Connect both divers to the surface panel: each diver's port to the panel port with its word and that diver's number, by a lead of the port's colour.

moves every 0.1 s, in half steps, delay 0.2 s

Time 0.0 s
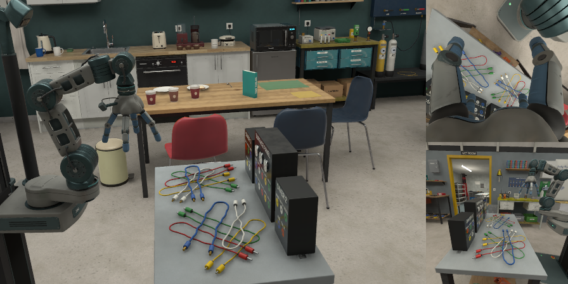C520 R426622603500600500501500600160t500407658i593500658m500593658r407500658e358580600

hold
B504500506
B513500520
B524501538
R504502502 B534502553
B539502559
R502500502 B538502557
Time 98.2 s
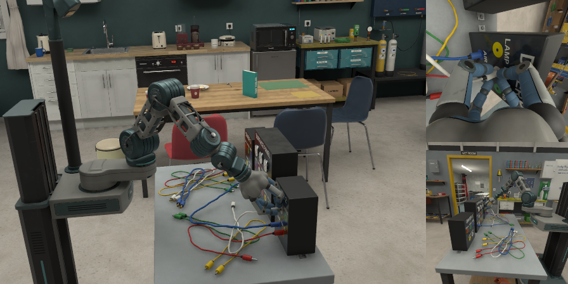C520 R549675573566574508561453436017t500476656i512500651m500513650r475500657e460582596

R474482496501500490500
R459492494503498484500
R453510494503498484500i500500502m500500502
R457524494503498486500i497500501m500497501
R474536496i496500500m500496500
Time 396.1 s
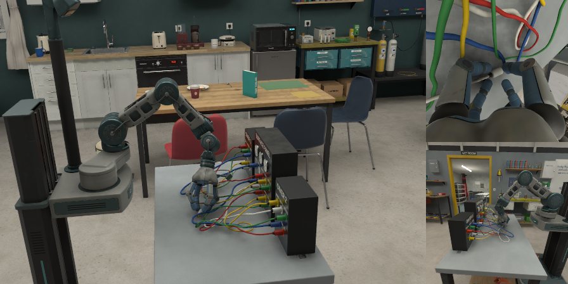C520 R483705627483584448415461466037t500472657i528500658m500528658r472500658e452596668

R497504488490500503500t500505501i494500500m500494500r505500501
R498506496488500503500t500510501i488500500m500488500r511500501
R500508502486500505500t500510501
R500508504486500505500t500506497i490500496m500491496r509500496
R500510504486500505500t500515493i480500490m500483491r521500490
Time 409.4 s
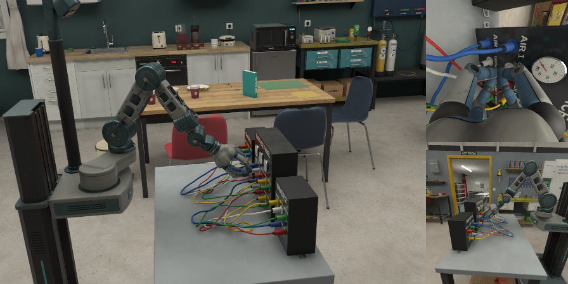C520 R530679654576565510554446436005t500488655i511500656m500512656r487500656e440578651

R484490497t500492501i512500501m500511501r491500501
R478480496t500499500i503500500m500503500r498500500
R477472492t500502500m500499501
R479468488i498500500
R486470477r501500500
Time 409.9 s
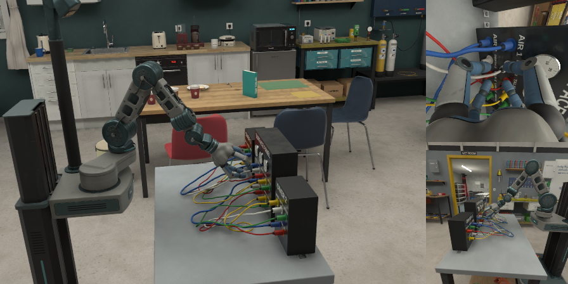C520 R527676653576564510554446436040t500470657i530500657m500530657r471500657e437576651

R493478468m500499500
R499488468
R502494476
R503498486
R501500492
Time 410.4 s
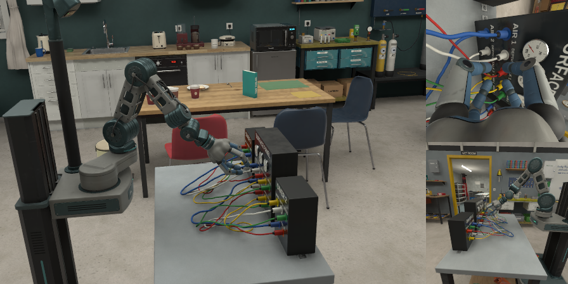C520 R524670647576565510554446436038t500472658i528500657m500529658r472500657e431572649

hold
hold
hold
R484492497
R463482495
R439472493e437484512
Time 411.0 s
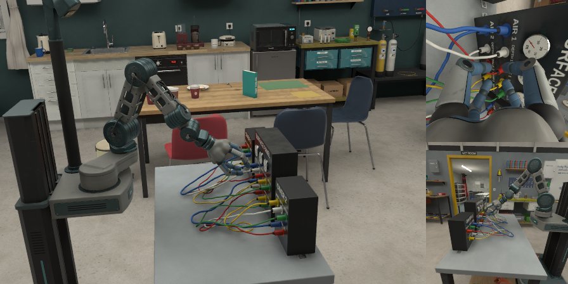C520 R524670646576565510554446436038t500472658i528500657m500528658r472500657e432572648

R421470491e415486520
R409470488e403490521
R405474488e399492519
R411478488e409492516
R421482487e423494515
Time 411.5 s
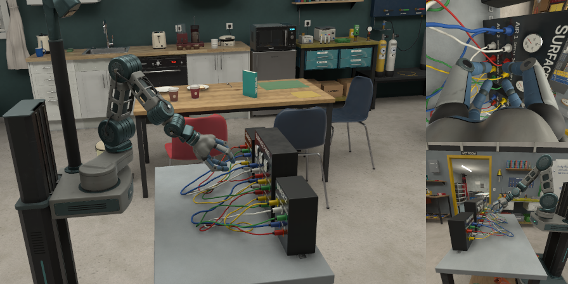C520 R508664644576564510554446436037t500472658i528500657m500528658r472500657e414569652

R439488489e439496511
R455492494e457498508
R474494496
R490498497
hold
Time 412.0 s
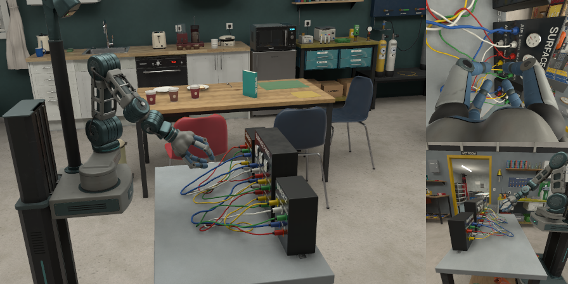C520 R490659641576564510554446436037t500472658i528500657m500528658r472500657e395567655

R500500500
hold
hold
hold
hold
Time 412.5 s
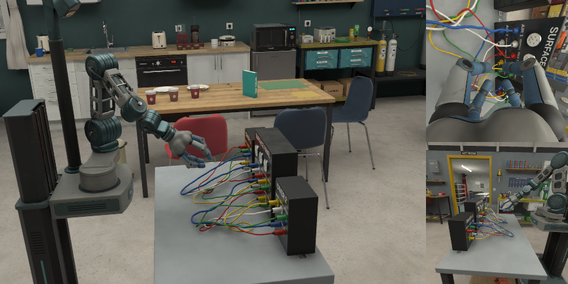C520 R487659641576564510554446436037t500472658i528500657m500528658r472500657e393567656

hold
hold
hold
hold
hold
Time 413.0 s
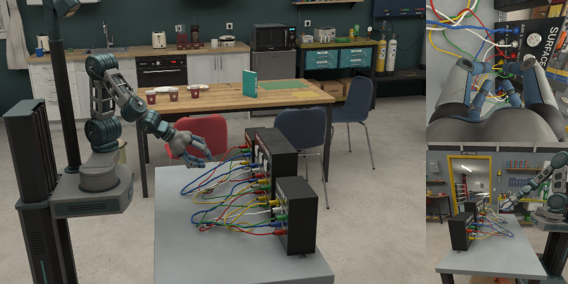C520 R487659641576564510554446436037t500472658i528500657m500528658r472500657e394567656

done
